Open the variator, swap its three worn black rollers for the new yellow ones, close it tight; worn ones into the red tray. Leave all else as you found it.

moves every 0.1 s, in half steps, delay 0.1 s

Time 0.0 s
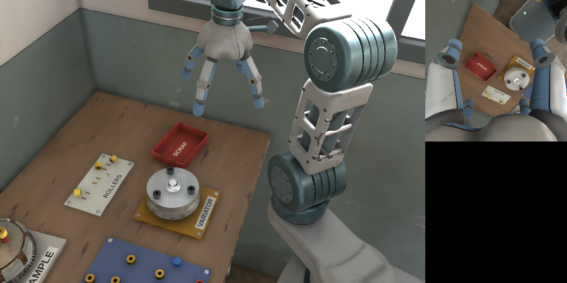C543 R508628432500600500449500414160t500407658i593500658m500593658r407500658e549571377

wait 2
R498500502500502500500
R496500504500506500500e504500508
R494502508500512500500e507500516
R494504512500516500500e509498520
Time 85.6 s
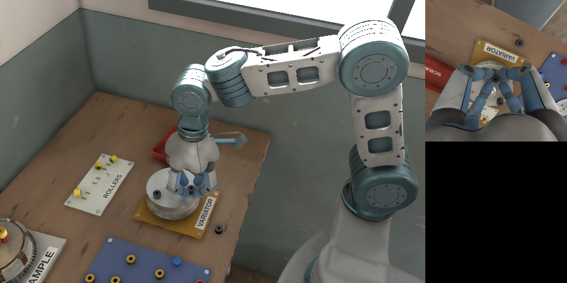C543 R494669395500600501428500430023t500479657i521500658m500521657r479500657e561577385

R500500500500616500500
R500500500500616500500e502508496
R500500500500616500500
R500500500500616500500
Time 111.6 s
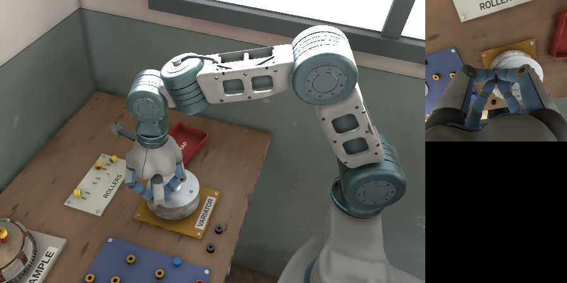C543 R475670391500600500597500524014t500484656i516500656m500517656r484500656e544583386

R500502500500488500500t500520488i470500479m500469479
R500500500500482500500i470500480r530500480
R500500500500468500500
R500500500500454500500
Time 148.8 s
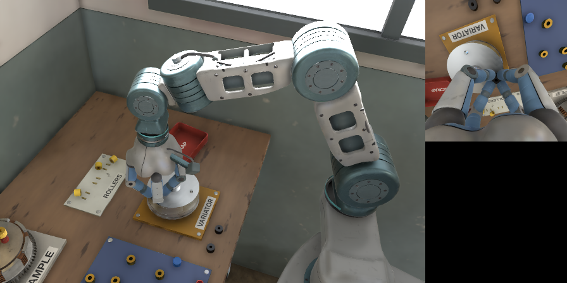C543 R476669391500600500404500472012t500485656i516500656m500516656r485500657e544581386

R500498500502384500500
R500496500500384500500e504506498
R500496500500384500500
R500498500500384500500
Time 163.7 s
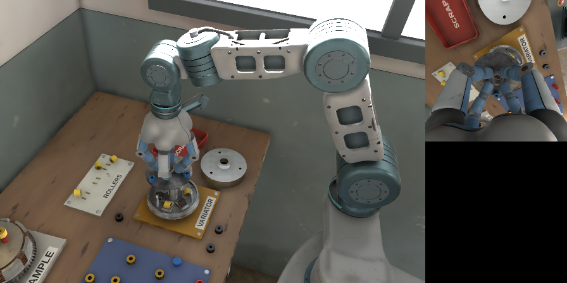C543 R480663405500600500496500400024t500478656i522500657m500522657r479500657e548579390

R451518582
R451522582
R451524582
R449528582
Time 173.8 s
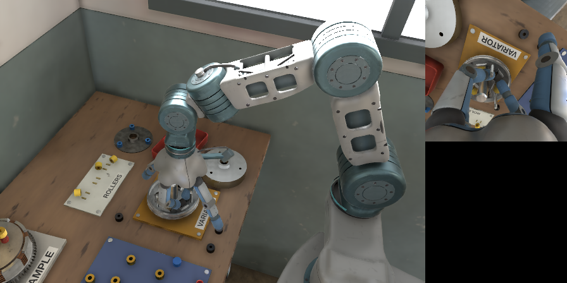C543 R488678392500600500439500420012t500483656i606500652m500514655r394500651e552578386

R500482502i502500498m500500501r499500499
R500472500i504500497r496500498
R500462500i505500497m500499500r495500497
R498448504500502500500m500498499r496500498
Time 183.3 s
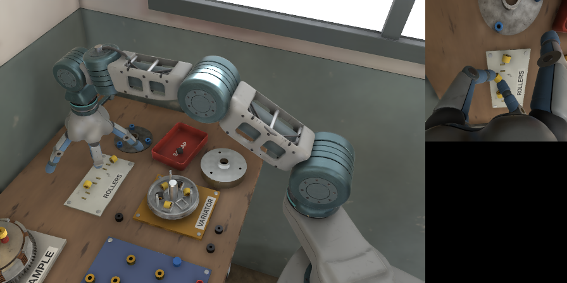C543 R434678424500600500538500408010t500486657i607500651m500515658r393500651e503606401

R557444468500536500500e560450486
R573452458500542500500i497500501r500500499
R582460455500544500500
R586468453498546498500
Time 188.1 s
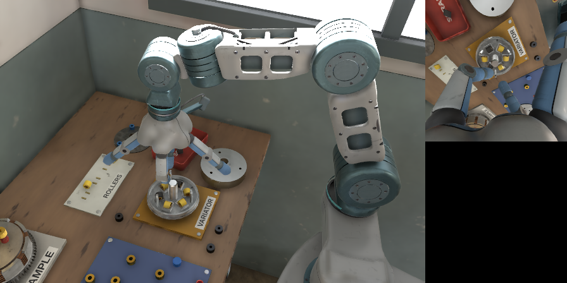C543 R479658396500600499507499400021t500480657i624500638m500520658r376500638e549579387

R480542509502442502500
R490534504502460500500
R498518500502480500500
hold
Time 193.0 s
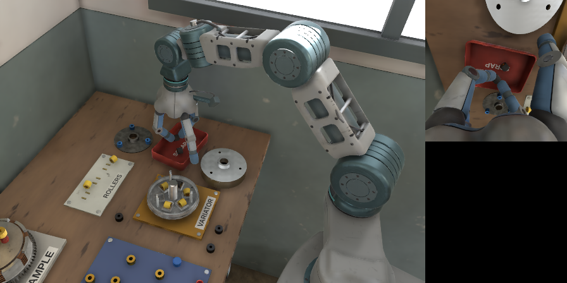C543 R482681447501600499412500452011t500487657i604500653m500516656r396500653e539593410

R500518500
Rt500502499i501500499m500497499r499500499
Rt500501499i504500498r496500497
Ri506500497r494500496
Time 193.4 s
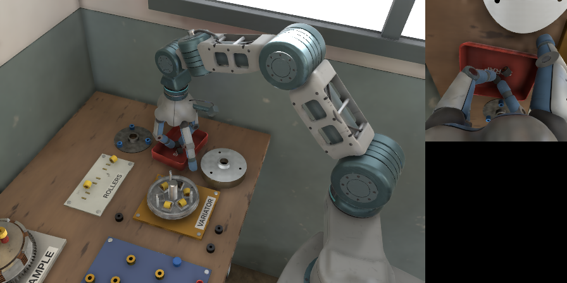C543 R482685447500600500411500454011t500487657i603500653m500517656r397500653e538594410

Ri506500496r494500497
Ri503500498m500498499r497500498
Rt500501500i498500501m500499500r502500501
Rt500499500i496500502m500501500r504500502
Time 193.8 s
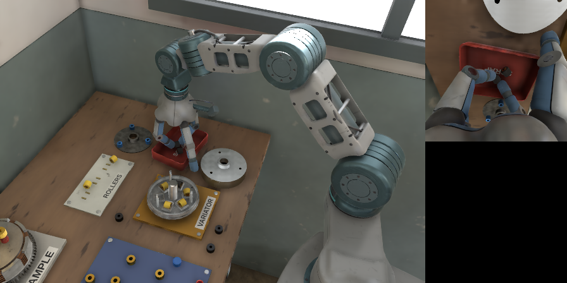C543 R482685447500600500412500453012t500486657i608500650m500517657r393500650e538594410

Rt500497500m500503500
Rt500497500m500503500
hold
Rt500496500i508500496m500501500r493500496
Ri514500491r487500492
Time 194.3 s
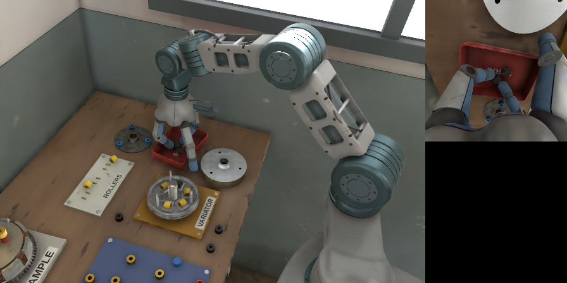C543 R482685447500600500412500453018t500483657i606500651m500520657r394500651e538594410

R500496498t500497501i515500490m500501501r485500490
R500482498r488500491
R496468496500496500500i506500494r493500494
R478458485500482500500i505500496r496500496
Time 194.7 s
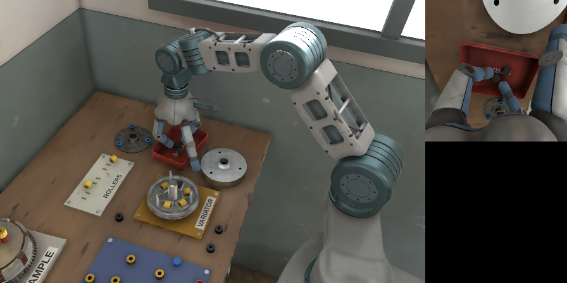C543 R482682447500600500412500453022t500479658i620500642m500521658r379500641e539592410

R457458469500466500500
R436466452500454500500
R420476441500448500500r499500499e451514480
R414484435500446500500i501500499
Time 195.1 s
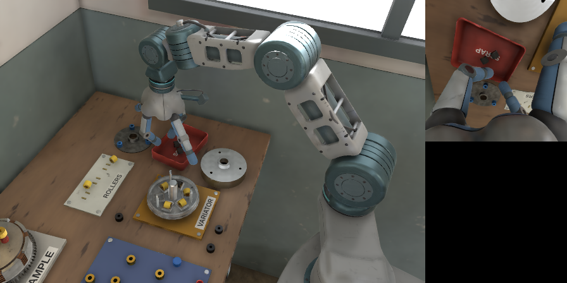C543 R470675438500600500430500429023t500479658i623500639m500521658r377500639e532592406

R414490433500444500500
R414496435500444500500
R412500435500446500500
R412504435500446500500
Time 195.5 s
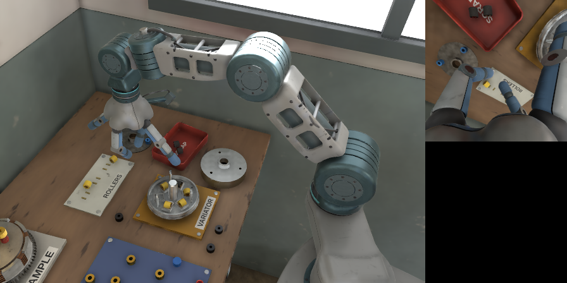C543 R454673426500600500459500409023t500479658i624500638m500521658r376500639e522595402

R414506435500446500500
R420512439500448500500
R428514446500454502500e441534476
R447516460500466502500
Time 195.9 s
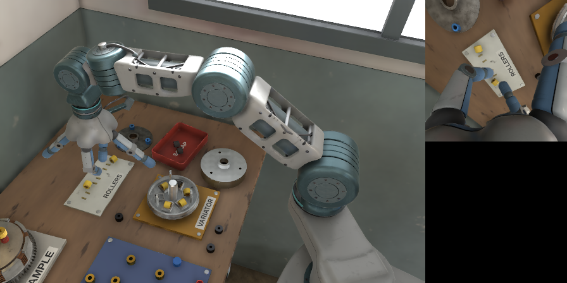C543 R435676412501600500500500400023t500479658i624500638m500521658r376500639e504602395

R469516477500478502500
R488510492
R496502498
R500500500500500500500
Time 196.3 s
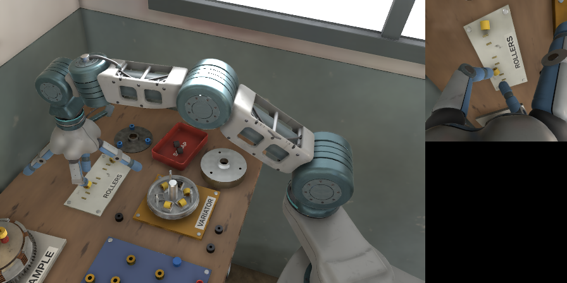C543 R431678409500600500511500401023t500479658i624500638m500521658r376500639e501605394

hold
hold
R502512502500502500500
R502524502500504500500
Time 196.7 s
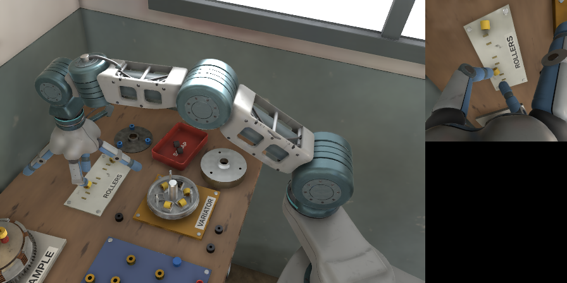C543 R431678409500600500510500401023t500479658i624500638m500521658r376500639e501605394

R500530500
R500526500
R500520500
R502516500
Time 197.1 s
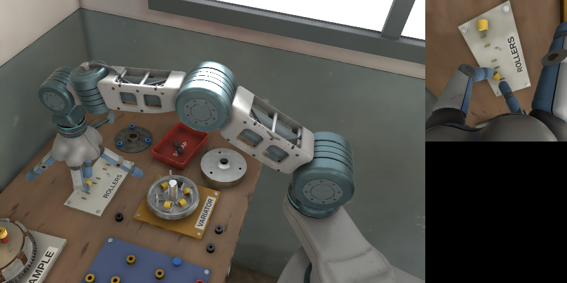C543 R431684409500600500509500400023t500479658i624500638m500521658r376500639e500606394

hold
R500504500
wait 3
Rt500506500m500495500
hold
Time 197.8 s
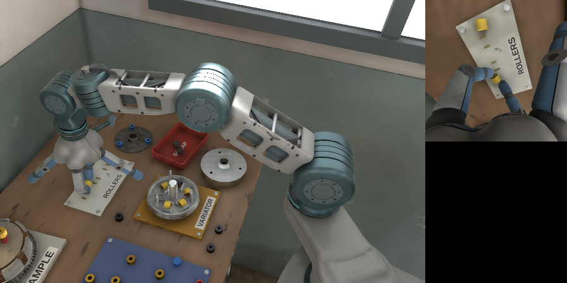C543 R431685409500600500509500400023t500479658i624500638m500521658r376500639e500607394

Rt500506500m500495500
Rt500504500m500494500
Rt500503498m500496498
Rt500505497i497500503m500492496r503500502
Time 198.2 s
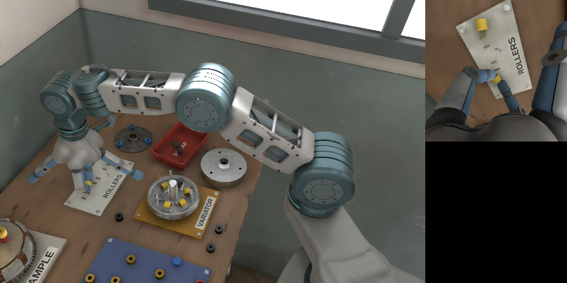C543 R431685409500600500509500400013t500485658i624500638m500517658r376500639e500607394

R500502500i494500506m500492495r506500505
Rt500506498i493500506m500491496r507500506
Ri492500506r507500505
Ri494500505r507500505
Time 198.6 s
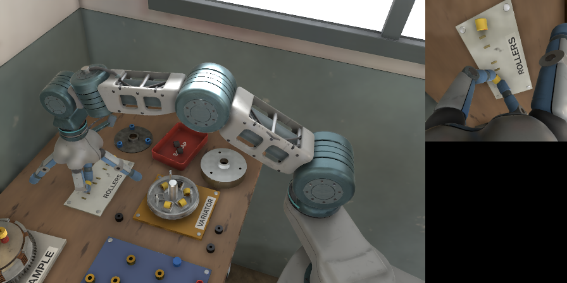C543 R431685409500600500509500400010t500486658i618500643m500515657r382500643e500607394

R502494498t500506497i493500505r507500505
R504478498500498500500i493500505r507500505
R516460495500494500500i496500503r507500505
R538446491500490500500i497500502r507500504
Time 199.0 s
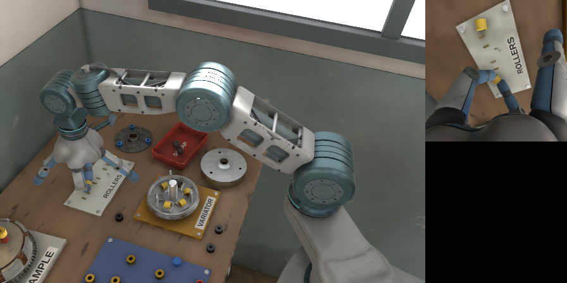C543 R431683408500600500510500401010t500487657i610500649m500516658r390500649e502605394

R561442484500488500500
R577442481500486500500t500505498i501500500r504500502e580450493
R585450477500484500500i499500500r503500502e586452491
R591456477498482498500e592450491
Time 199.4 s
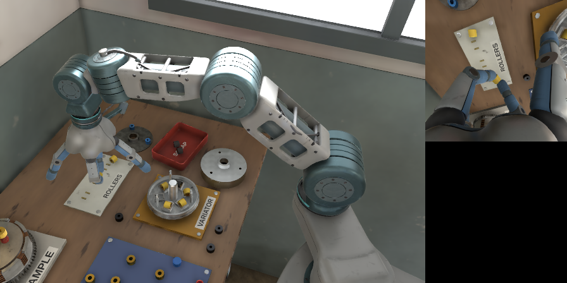C543 R442672406500600500518501402010t500487657i609500650m500516658r396500652e513597393

R593462475498482498500i500500499m500491495e592450489
R595468475500484498500i497500502e590460487
R593478475500484498500i495500503e591464485
R589492477498486498500
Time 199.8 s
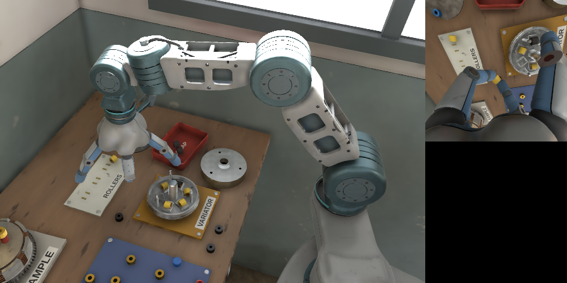C543 R461664401499600501530501404010t500486658i608500650m500516658r398500654e532587390

R567508482498488498500
R540518489498492498500
R518520495500496498500
hold
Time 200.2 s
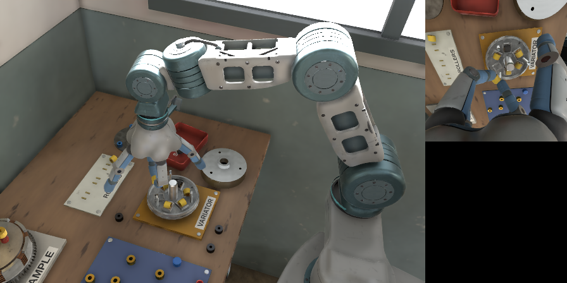C543 R475665397500600500538500407010t500486658i603500653m500516657r398500654e545582388

hold
hold
hold
R502516502
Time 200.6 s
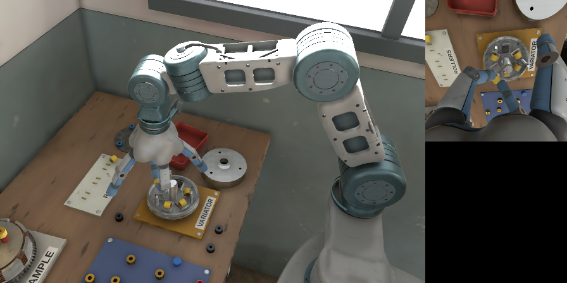C543 R476666397500600500538500408010t500486658i603500653m500516657r398500654e545582388

R502534502
R502544502
R502542500
R500530500
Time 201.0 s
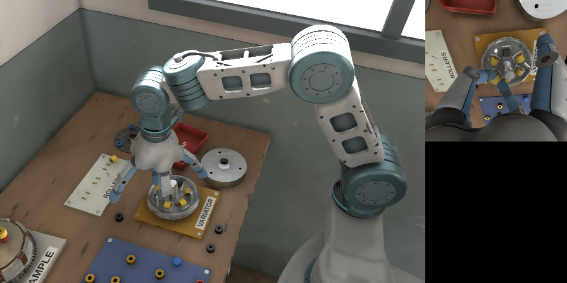C543 R476673397500600500538500408010t500486658i603500653m500516657r398500654e544583388

R500520500
R498512502
R498506504
R498506502
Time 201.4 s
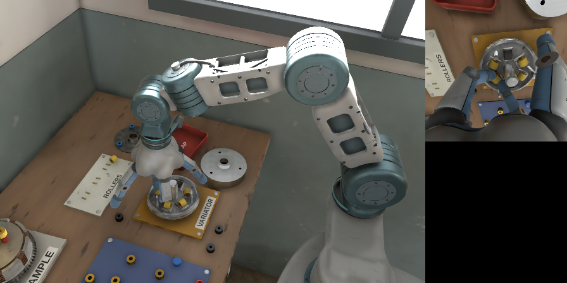C543 R476677397500600500538500408010t500487658i603500653m500516657r398500654e542584388

R498508500
hold
hold
R500500500
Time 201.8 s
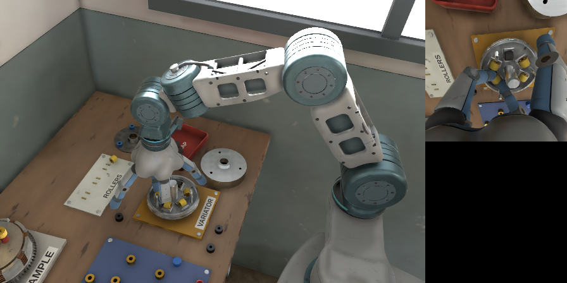C543 R476678397500600500538500408010t500487658i603500653m500516657r398500654e542585388

hold
hold
Rt500503498m500496498
R498498500t500501500m500501500
Rt500498500m500502500
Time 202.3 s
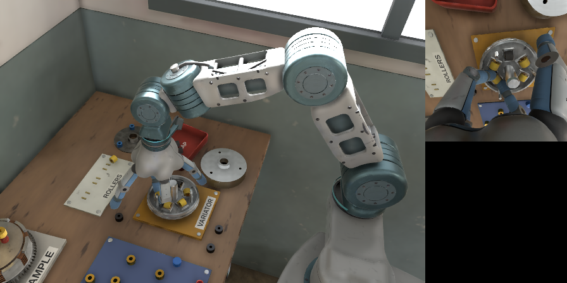C543 R476678397500600500538500408011t500487658i603500653m500516657r398500654e542585388

R500496502t500495500m500504500
R502492502m500504500
R502484502
R502474500m500502500
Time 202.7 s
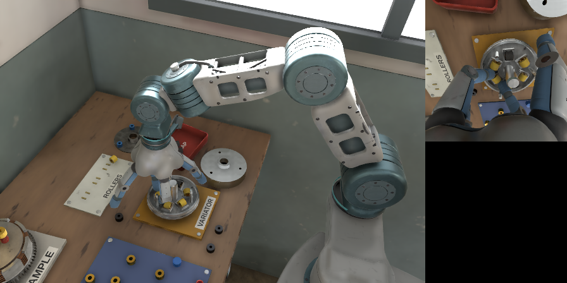C543 R476677398500600500538500408019t500482658i603500653m500520658r398500654e542584388

R500466500t500498500i505500497m500499500r495500497
R500456500500508500500i513500492r487500492
R502448500500522500500i514500490r486500491
R504448500500552500500i513500490r486500490
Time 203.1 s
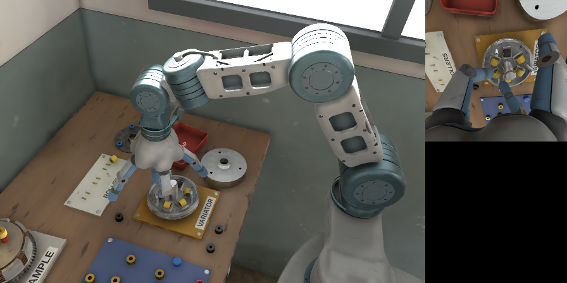C543 R476670398500600500536500407021t500480658i607500651m500520658r394500652e544582388

R504454504500580500500i508500493r491500493
R508460508498596500500i507500494r492500493e514498502
R514464512498598500500e520500503
R523472517500598500500
